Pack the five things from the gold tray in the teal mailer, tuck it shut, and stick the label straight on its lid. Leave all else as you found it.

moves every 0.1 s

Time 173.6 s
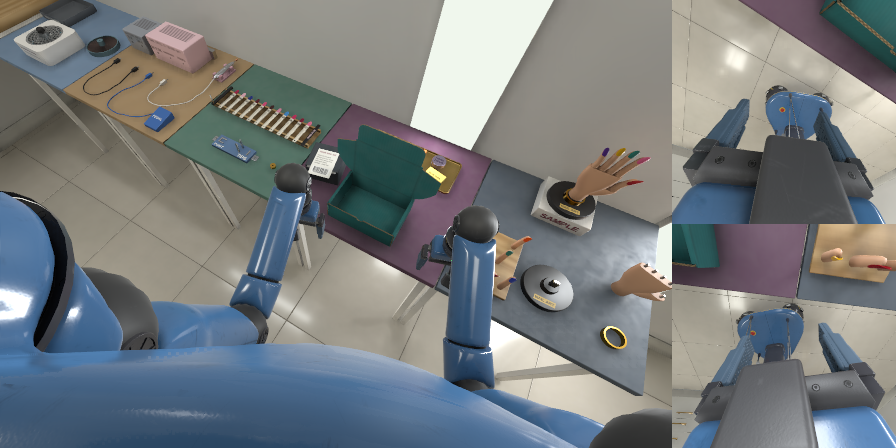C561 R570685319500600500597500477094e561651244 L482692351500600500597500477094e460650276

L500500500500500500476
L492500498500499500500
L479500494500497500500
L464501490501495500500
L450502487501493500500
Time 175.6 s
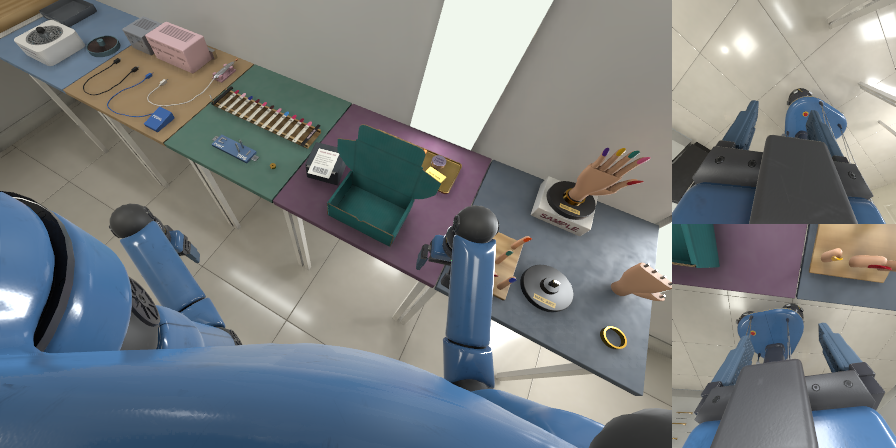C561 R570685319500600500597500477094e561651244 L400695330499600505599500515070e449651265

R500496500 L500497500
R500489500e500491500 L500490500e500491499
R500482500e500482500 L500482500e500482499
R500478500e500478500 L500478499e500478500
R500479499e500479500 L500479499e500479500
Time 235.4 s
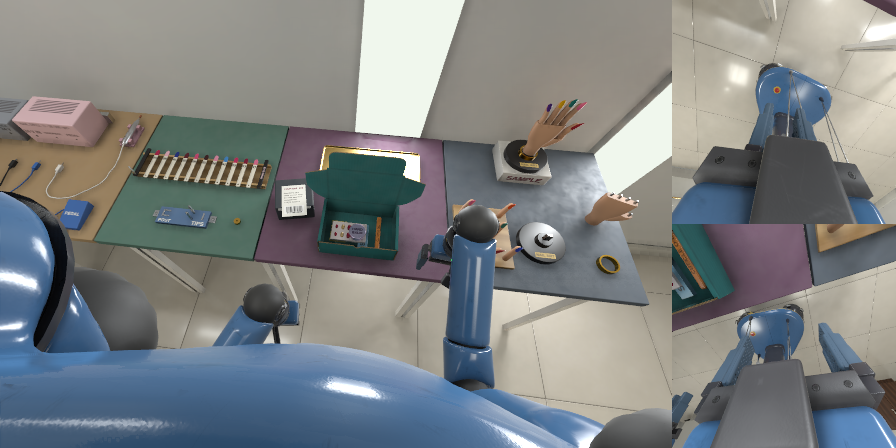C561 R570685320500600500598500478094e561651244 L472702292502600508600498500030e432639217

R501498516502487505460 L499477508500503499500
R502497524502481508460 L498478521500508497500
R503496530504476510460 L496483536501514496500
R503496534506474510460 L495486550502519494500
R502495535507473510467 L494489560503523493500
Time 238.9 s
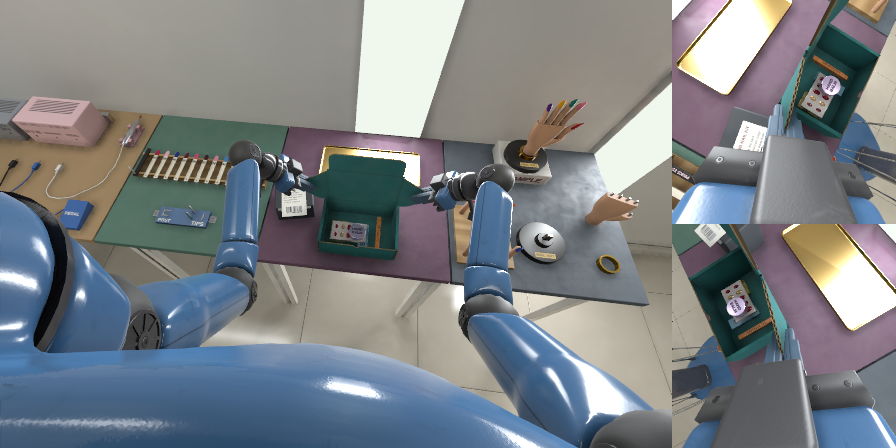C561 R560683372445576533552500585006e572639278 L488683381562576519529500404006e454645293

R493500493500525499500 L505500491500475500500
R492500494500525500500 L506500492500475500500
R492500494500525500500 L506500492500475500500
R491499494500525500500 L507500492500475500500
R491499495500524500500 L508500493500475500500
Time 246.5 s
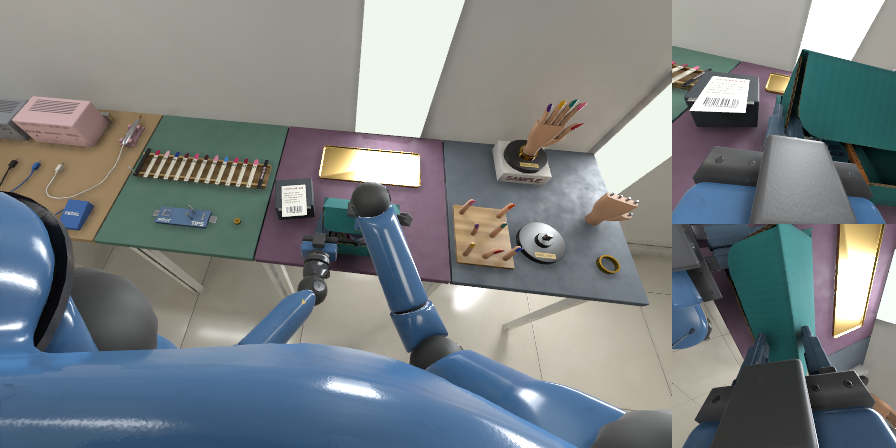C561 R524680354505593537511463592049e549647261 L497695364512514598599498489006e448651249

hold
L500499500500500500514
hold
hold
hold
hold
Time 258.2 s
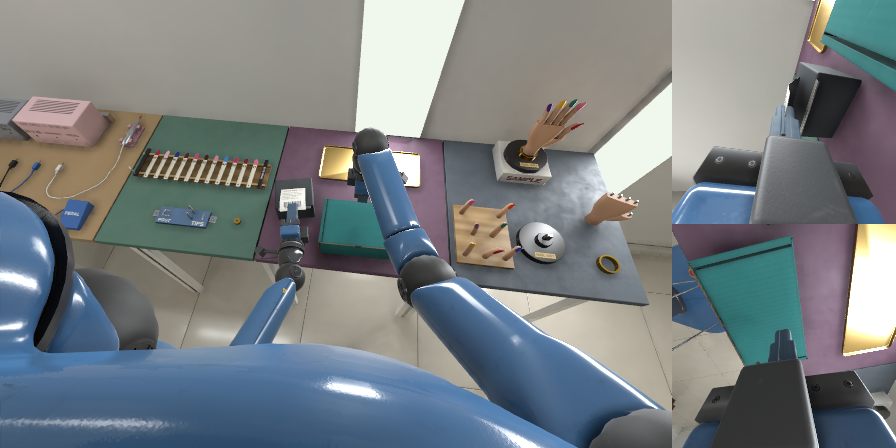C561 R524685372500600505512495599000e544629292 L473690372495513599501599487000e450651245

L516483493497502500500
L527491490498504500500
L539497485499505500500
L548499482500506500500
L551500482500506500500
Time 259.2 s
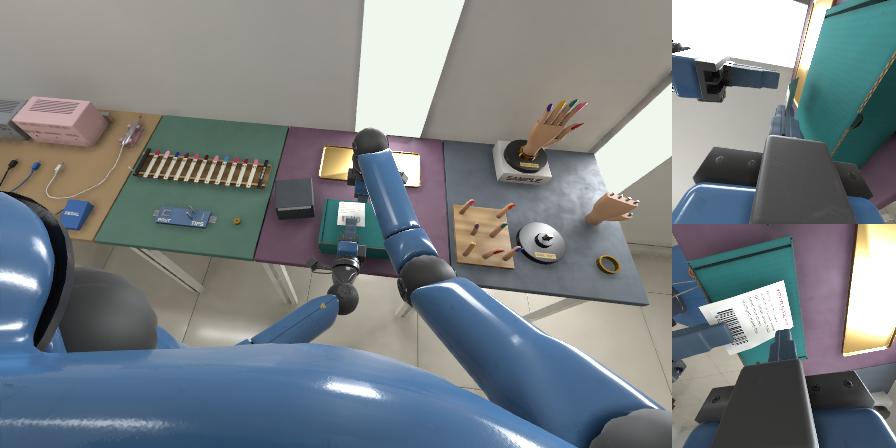C561 R524685372501600505512495599000e544629292 L517686355513518598498598483000e448651253

L518500494
L505500498
hold
hold
hold
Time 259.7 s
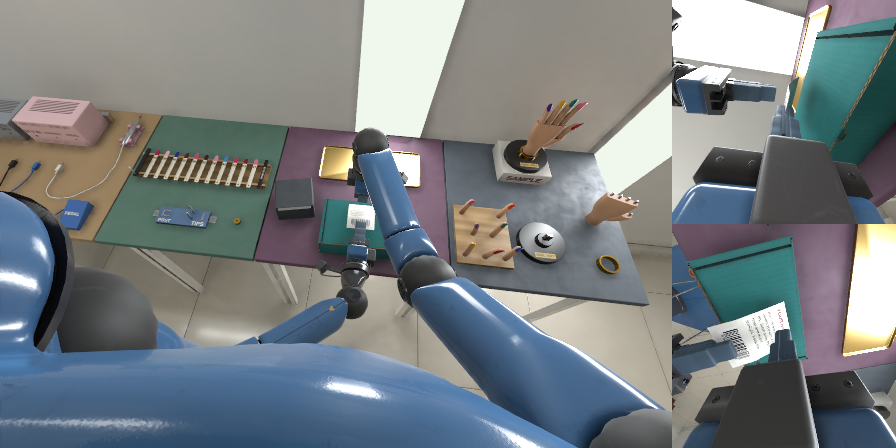C561 R524685372500600505512495599000e544629292 L522686353515517597498599483000e450651254

hold
L500507500499501500500
R500502500 L500513500
R500512502 L500515501499500500500
R501523503 L500516501498500500500
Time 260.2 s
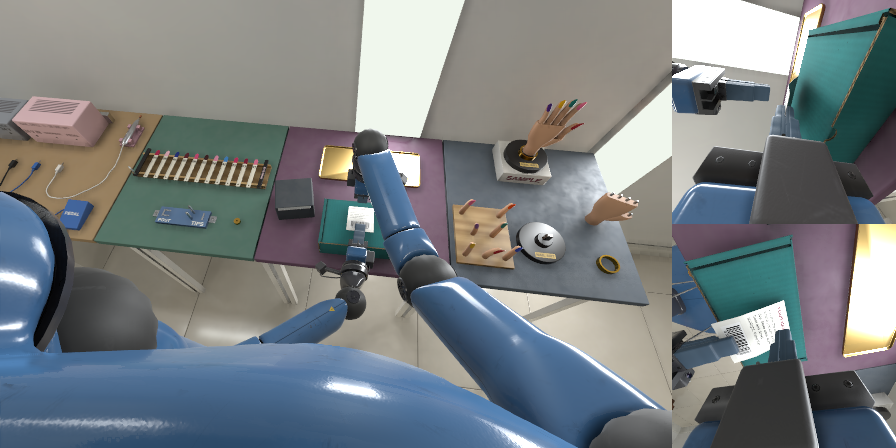C561 R524687372500600505512495599000e544628292 L522690353515518597498598482000e451651255

R502526502 L500516500498500500500
R501524502500499499500 L500514500498500500500
R500520501 L500508500
R500516500
R500513499
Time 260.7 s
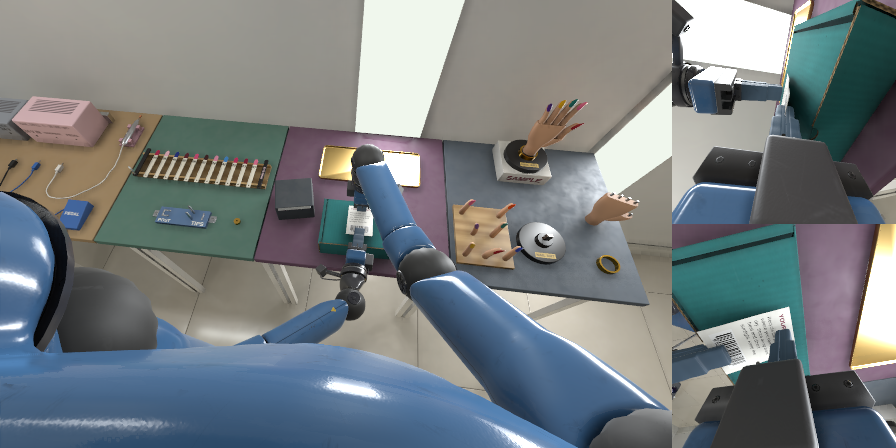C561 R524700373501600505511495599000e544626294 L522696354515521597498598479000e452652256

R500510500 L500500499500500500516
R500506500
hold
hold
hold
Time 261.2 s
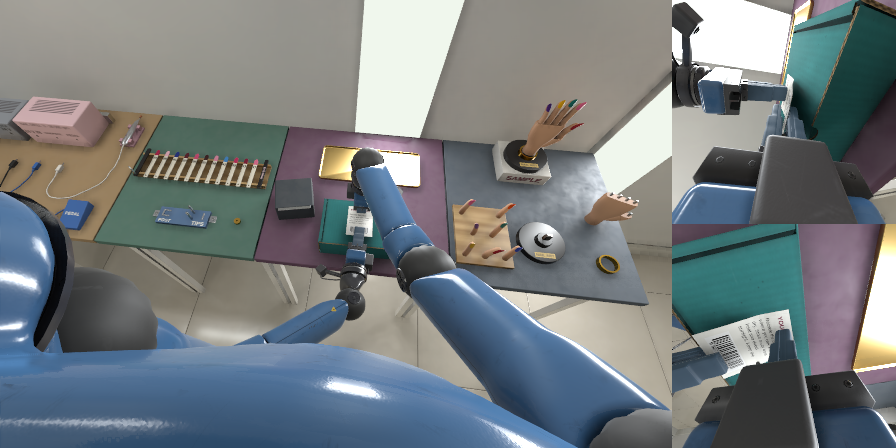C561 R524701374501600505511495599000e544625296 L522696354515521597498598479016e452652257

hold
hold
L500500501
L499500499
L498499491
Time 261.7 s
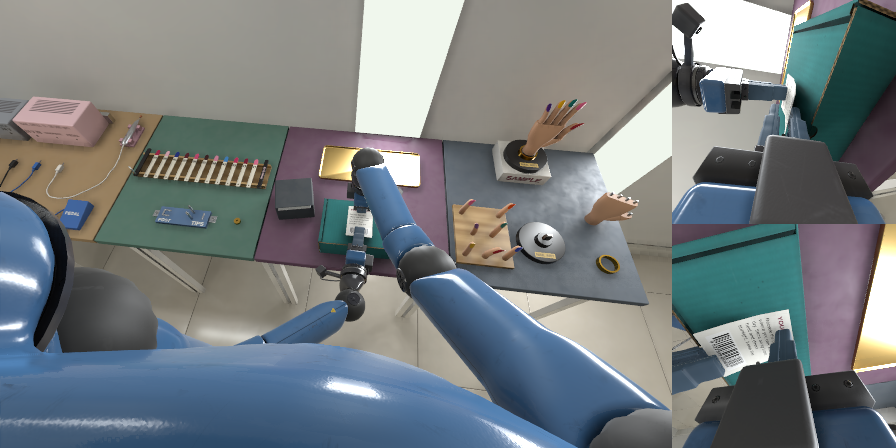C561 R524701374501600505511495599000e544625296 L522696353515521597498598479016e452652256

L496498483
L492498481
R500503500 L487496483499500501500
R500496498 L478493487498500501500
R499489495 L469490490497500500540
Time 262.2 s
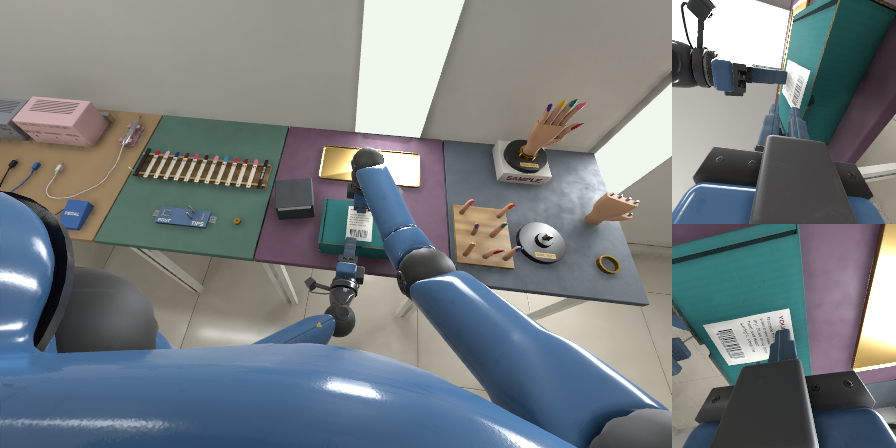C561 R524700372501600505511495599000e544626294 L514693343515523596497597477016e442650250

R498488487 L463487494496500500540
R497493478 L459484498495500501540
R497500477 L456483501493500501540
R498506483 L457484503493500501540
R500511491 L465486504494500501533
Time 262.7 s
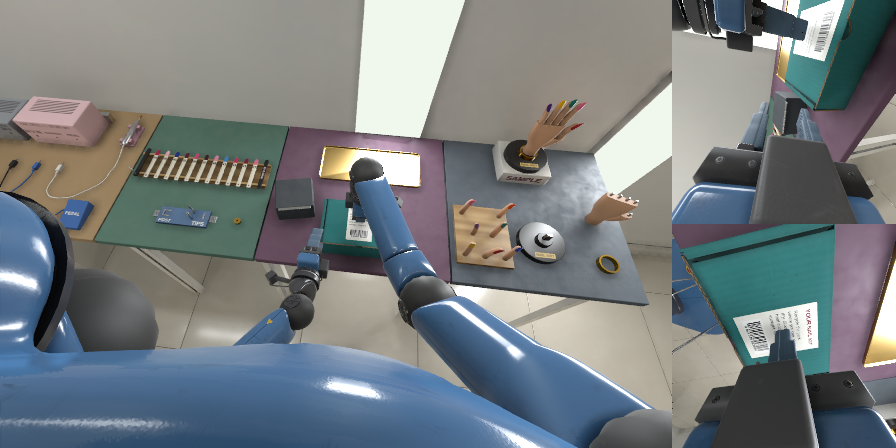C561 R523699364501600505511495599000e545634285 L491685343515535592496594465049e431645233

R501514497 L475489504496499500500
R500510500 L487494503498499500500
R500502501
R500495499 L499500501
R500488496
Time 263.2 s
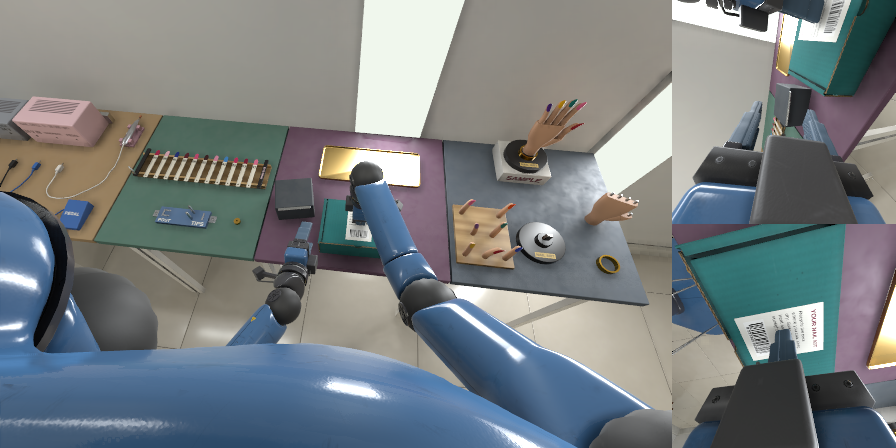C561 R523700362501600505511495599000e545635283 L486683344515538591496593462060e433643226

R498488487 L500500500
R497493478
R498500478
R498506483
R499512491
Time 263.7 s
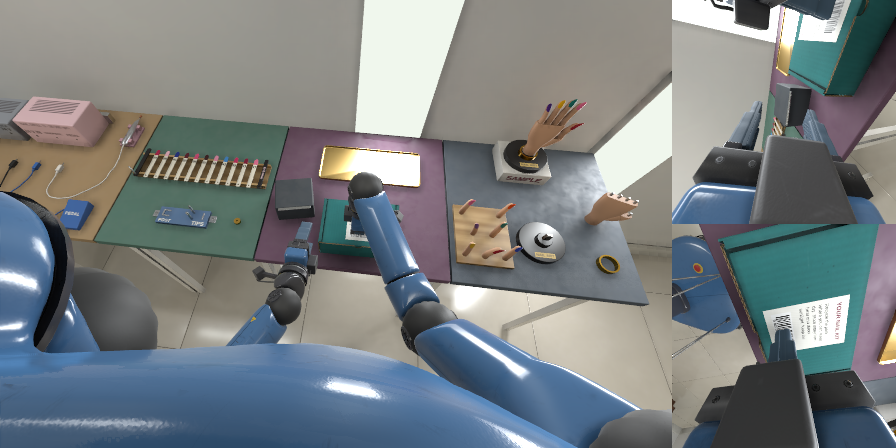C561 R522699354501600505511495599000e546641275 L486682344514538592496593463060e433643226

R500514498
R500509501
hold
R500503500
hold
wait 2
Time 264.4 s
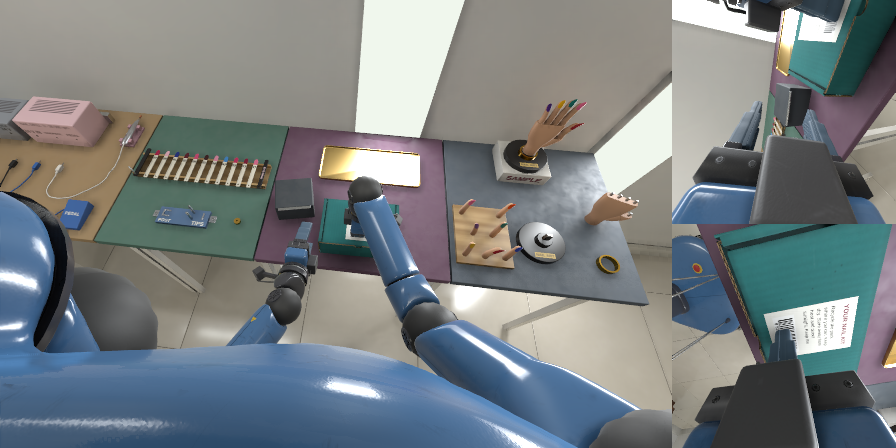C561 R522702353501600505511495599000e546641274 L486683344514538592496593463060e433643226

hold
L499500501
hold
L500501501
hold
hold
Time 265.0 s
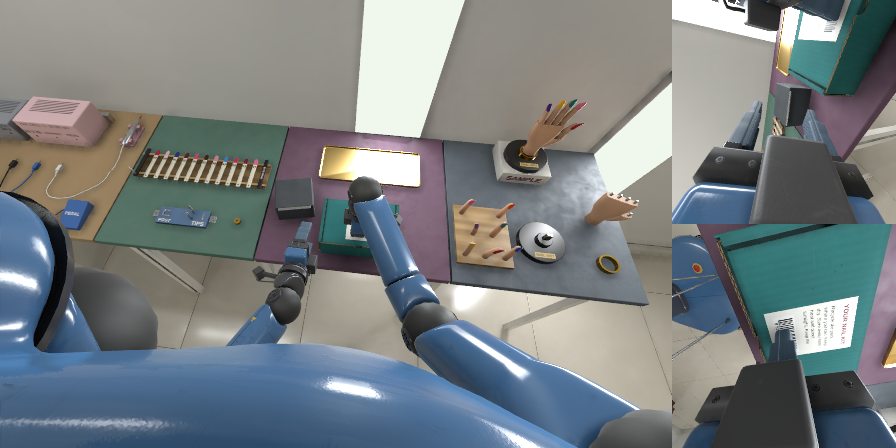C561 R522702353501600505511495599000e546641274 L486683344514538592496593463060e433643226

R501488500
R504473499502500500540
R513467496506500500540
R525470491509500499540
R538470487514500498540
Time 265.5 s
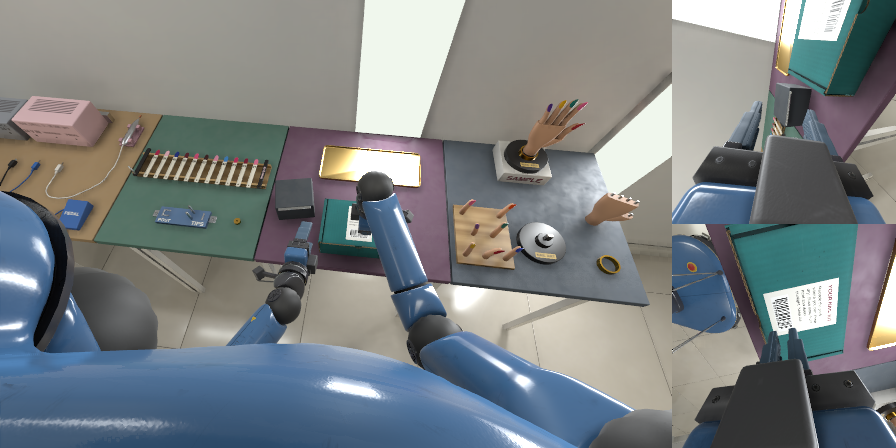C561 R528690351502599513511487599022e550644267 L486683344515538591496593462060e433643226

R546470484518500498540
R542474486516501498534
R532481490512501498500
R517490495
R505497499502500499500 L499500501
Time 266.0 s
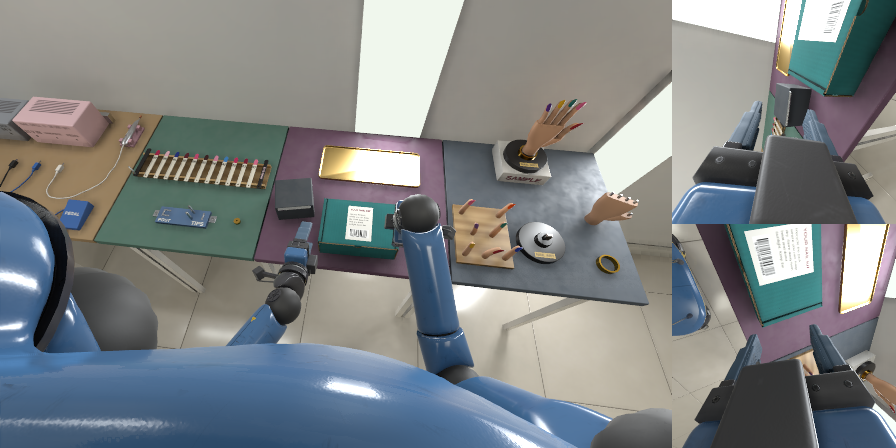C561 R546678345504593537511463592071e557650250 L485683344514538592496593463060e433643226

hold
hold
hold
hold
hold
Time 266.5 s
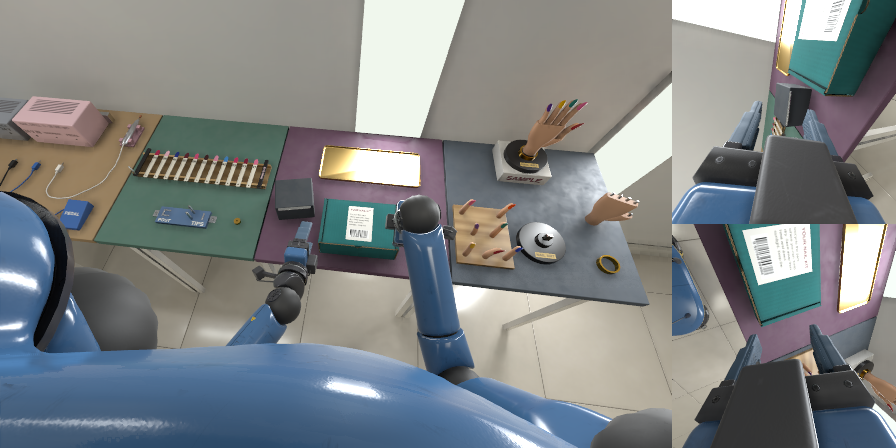C561 R546678345505593537511463592071e557650249 L485683344514538592496593463060e433643226

hold
hold
hold
hold
hold
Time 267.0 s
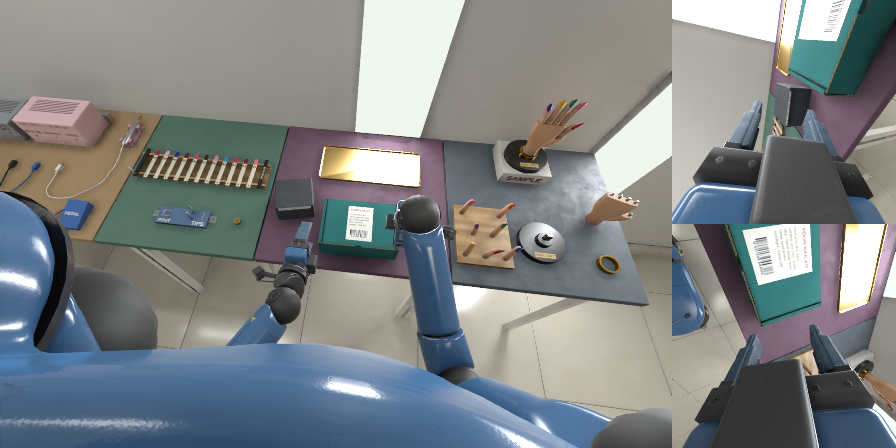C561 R546678345505593537511463592071e557650249 L486683344514538591496593462060e433643226

hold
hold
hold
hold
hold
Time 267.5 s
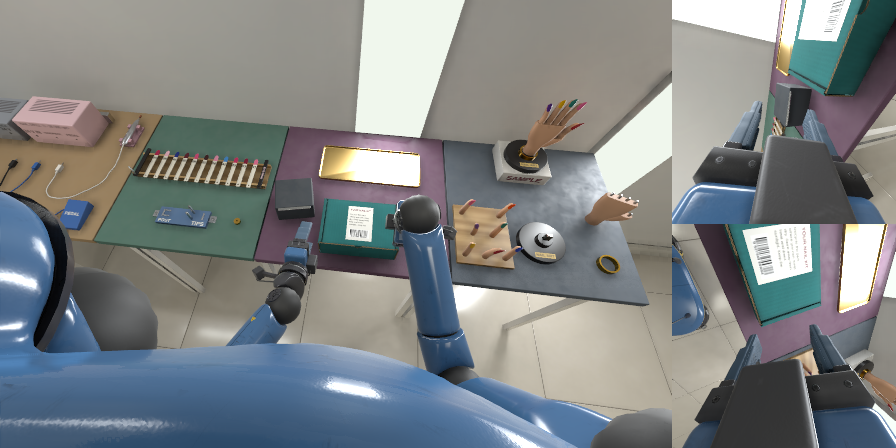C561 R546678345505593537511463592071e557650249 L486683344514538592496593463060e433643226

done
